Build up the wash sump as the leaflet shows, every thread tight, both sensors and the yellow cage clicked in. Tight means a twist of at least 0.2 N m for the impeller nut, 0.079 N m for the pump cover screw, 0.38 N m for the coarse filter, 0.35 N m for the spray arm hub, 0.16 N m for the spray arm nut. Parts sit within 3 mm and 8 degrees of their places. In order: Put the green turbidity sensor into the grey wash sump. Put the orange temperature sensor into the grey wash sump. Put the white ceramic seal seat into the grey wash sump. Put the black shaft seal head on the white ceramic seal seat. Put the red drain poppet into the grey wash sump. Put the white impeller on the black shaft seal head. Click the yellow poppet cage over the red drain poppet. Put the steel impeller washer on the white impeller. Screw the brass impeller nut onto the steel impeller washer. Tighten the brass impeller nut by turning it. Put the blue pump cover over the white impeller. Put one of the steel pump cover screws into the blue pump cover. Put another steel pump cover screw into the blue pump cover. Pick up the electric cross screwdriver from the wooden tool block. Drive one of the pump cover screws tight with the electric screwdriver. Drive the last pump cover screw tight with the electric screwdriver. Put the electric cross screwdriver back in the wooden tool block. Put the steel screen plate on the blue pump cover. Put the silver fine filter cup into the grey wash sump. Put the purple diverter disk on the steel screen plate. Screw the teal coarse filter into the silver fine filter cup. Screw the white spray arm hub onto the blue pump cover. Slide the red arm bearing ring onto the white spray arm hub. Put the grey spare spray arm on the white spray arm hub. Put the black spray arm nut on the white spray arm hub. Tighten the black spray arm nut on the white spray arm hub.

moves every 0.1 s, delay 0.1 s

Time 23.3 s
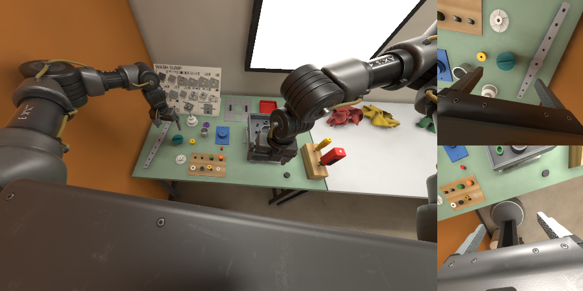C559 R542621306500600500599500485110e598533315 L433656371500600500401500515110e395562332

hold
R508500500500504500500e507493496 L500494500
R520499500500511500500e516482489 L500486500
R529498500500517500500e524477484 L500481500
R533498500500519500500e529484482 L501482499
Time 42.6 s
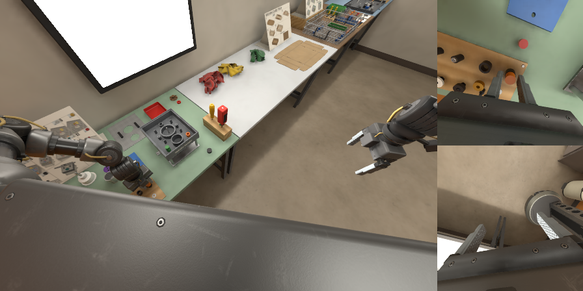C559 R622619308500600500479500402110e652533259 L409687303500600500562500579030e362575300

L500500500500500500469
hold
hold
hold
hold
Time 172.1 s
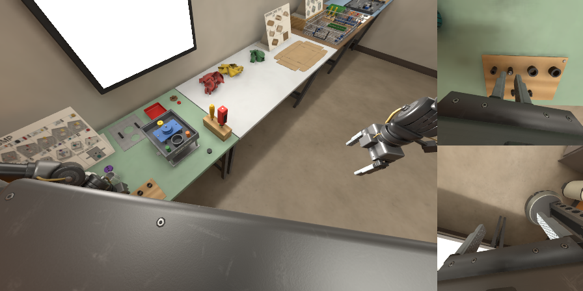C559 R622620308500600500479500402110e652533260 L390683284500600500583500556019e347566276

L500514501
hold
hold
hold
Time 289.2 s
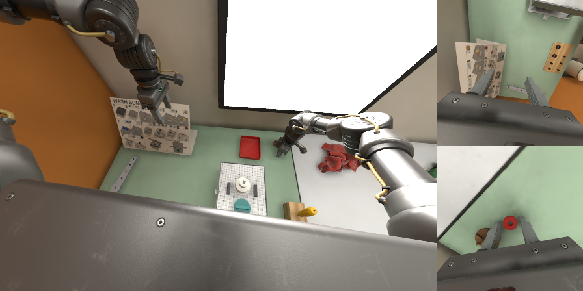C559 R591695353500600500444500417041e601584308 L450602343500600500483500401067e395513325

R500500500500500500500
hold
hold
hold
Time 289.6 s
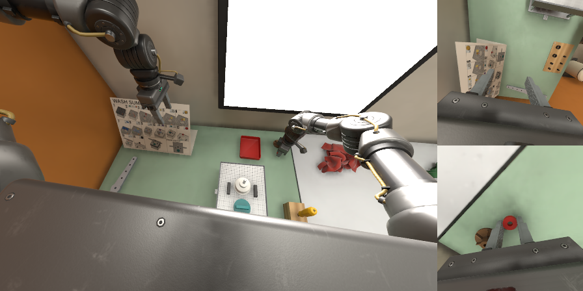C559 R591695353500600500444500417029e601584308 L450602343500600500483500401067e395513324

R499485499
R497470497
R489459491
R480459481
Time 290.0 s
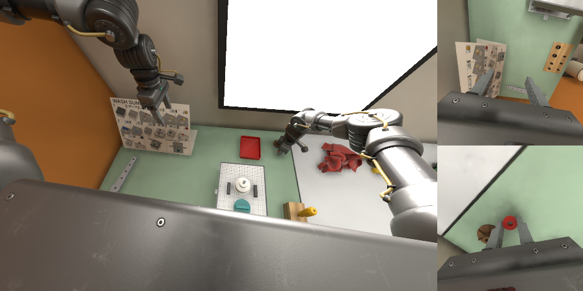C559 R590689352500600500444501417029e605579308 L450602343500600500483500401067e395513324

R472462474
R468466470
R466469469
R465470469e500481504
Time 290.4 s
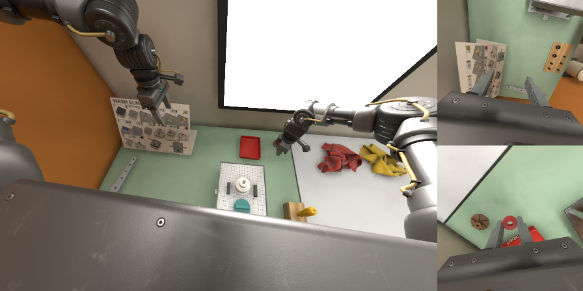C559 R580674343500600501444501417029e613568307 L450602343500600500483500401067e395513325

R465470469
R466470468
R465469468
R465470469
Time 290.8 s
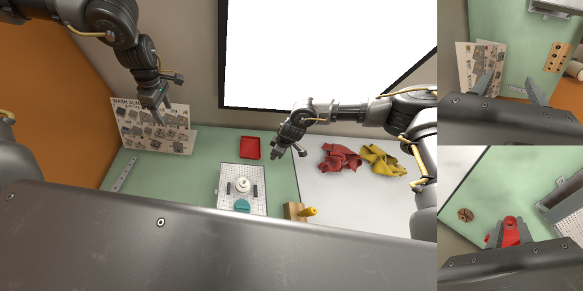C559 R568663332500600501444501417029e613561308 L450602343500600500483500401067e395513324

R465470469
R465470469
R465469469e468471517
R464469468e462466517 Le500500500
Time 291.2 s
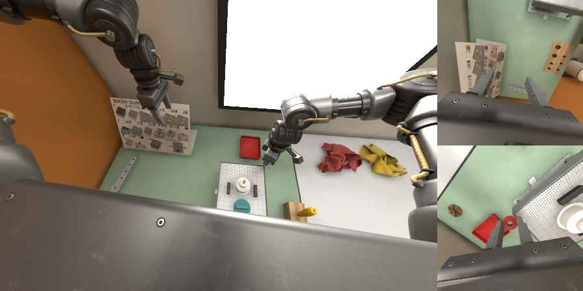C559 R552649318500600501444501417029e607555313 L450602343500600500483500401067e395513325

R465469468e460466515
R464470468e453465512
R465470469e451462509
R467472469
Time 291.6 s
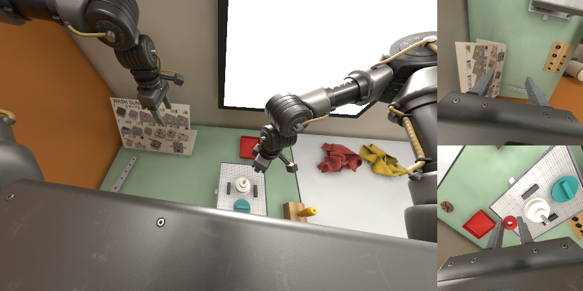C559 R538636305500600501444501417029e590541319 L450602343500600500483500401067e395513325

R471484472
R477499478
R486512488
R495518496
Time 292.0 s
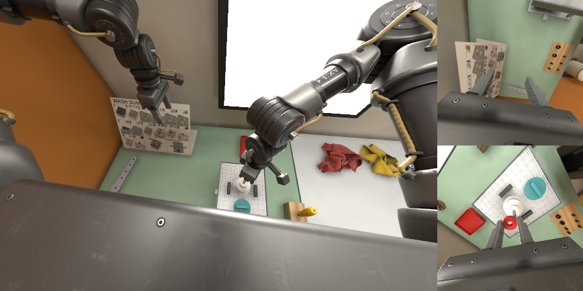C559 R526629294500600500444500417029e573533321 L450602343500600500483500401067e395513325

R500516499
R501509500
R500503500
hold
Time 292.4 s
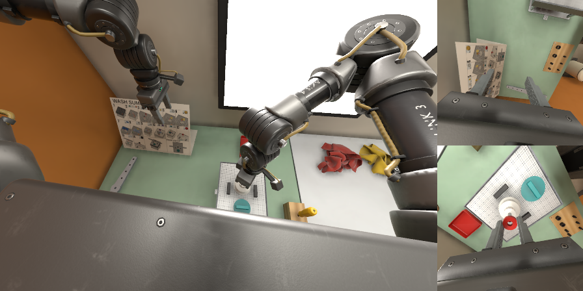C559 R525635293500600500444500417029e570539322 L450602343500600500483500401067e395513324

hold
hold
hold
hold
